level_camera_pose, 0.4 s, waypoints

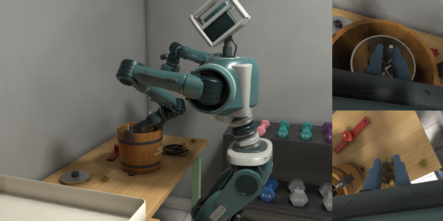R -10 303 1839, -30 94 16, 61 6 79, 22. L -126 431 1532, -85 46 27, 30 0 95, 18. Base. Camera 634, 0 23 97, 100 1 0
R498576710470594516561506579022 L469608633415546527530500595018 B500500500

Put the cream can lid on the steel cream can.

L469608633416546527530500595028
